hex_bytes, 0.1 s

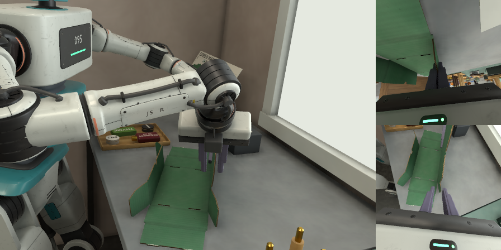R 82 345 690, 10 83 55, 99 -6 -9, 24. L 119 487 1016, -7 63 -78, 100 0 -10, 2. Base. Camera 536, 3 35 94, 100 -8 0

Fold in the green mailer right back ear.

7A885F8848247FC9B5D83800800800800800800FF2800800800
